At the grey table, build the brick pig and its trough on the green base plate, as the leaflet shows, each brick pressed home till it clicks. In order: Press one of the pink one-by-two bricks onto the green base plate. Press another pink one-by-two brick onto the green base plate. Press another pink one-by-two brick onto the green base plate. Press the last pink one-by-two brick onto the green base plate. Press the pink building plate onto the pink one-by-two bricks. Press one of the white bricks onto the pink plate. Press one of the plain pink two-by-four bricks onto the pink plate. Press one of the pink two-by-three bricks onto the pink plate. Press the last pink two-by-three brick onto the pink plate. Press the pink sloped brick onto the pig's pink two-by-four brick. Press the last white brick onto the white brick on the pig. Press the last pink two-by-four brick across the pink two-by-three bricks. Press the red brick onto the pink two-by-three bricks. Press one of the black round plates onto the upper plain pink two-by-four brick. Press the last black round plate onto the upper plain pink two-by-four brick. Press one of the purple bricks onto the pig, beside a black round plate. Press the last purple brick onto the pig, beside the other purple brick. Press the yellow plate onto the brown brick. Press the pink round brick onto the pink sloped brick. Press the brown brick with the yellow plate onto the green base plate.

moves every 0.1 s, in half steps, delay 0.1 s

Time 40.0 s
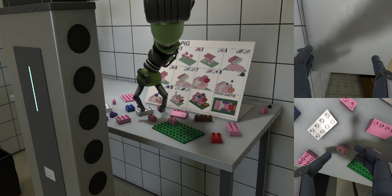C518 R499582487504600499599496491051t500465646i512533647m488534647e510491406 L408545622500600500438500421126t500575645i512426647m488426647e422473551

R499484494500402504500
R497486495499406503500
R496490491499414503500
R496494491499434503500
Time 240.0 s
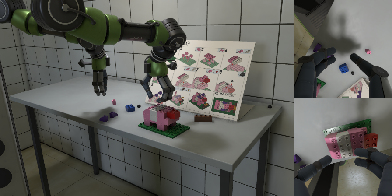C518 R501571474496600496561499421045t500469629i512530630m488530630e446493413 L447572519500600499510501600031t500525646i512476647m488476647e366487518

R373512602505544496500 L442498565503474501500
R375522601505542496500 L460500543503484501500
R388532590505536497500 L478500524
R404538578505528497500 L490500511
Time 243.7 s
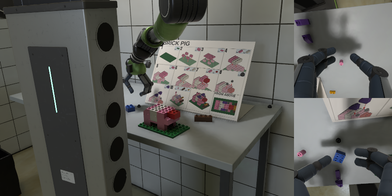C518 R485579521500600500579500439045t500468629i512530630m488530630e523492434 L443572527500600500433500575031t500525646i512476647m488476647e393484462

B507492517
hold
hold
hold
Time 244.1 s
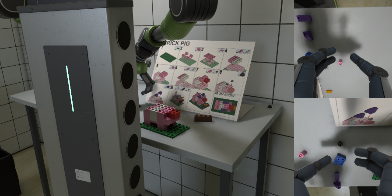C518 R486579524500600500583500444045t500468629i512530630m488530630e529492439 L443572527500600500429500571031t500525646i512476647m488476647e397484459

hold
hold
hold
R501512502t500505500i500495500m500495500
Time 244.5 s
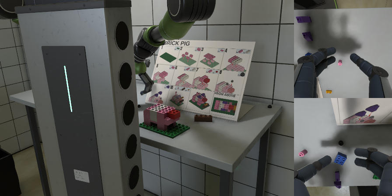C518 R485579523500600500583500444045t500468629i512530630m488530630e528492438 L442572526500600500429500571031t500525646i512476647m488476647e397484459

R499524503
R497544504i500495500m500495500
R498558505t500505500i500495500m500495500
R497560504t500505500i500495500m500495500
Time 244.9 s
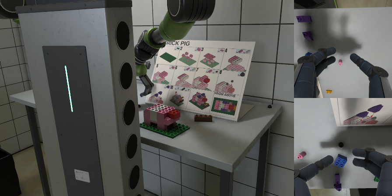C518 R485582524500600500583500444036t500473629i512526630m488526630e528493440 L443572527500600500429500571031t500525646i512476647m488476647e397484459

R500554504i500495500m500495500
R500544500t500504500i500495500m500495500
R500534500t500504500i500495500m500495500
R499522498t500504500i500495500m500495500
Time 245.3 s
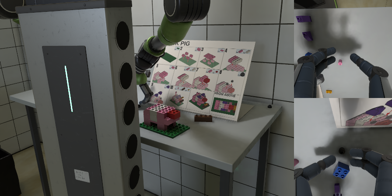C518 R485592525500600500583500444026t500478629i512520630m488520630e526492445 L443572527500600500429500571031t500525646i512476647m488476647e397484459

Rt500504500i500495500m500495500
Rt500504500i500495500m500495500
Rt500504500i500495500m500495500
Rt500504500i500495500m500495500
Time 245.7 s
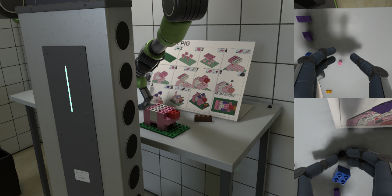C518 R485594525500600500583500444015t500483629i512515630m488515630e525492447 L443572527500600500429500571031t500525646i512476647m488476647e397484459

Rt500504500i500495500m500495500
Rt500504500i500495500m500495500
Rt500504500i500495500m500495500
Rt500499500i500500499m500495500
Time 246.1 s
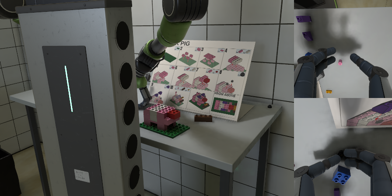C518 R485594525500600500583500444006t500487629i512510631m488509630e525492447 L443572527500600500429500571031t500525646i512476647m488476647e397484459

Rt500501499i500498498m500500499
Rt500504497i500496497m500499498
R502500499t500507496i500494497m500498497
hold
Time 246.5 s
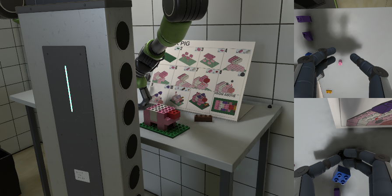C518 R485594525500600500583500444004t500487629i512510631m488506630e525492447 L443572527500600500429500571031t500525646i512476647m488476647e397484459

Rm500498499
hold
Ri500493496
R499494498
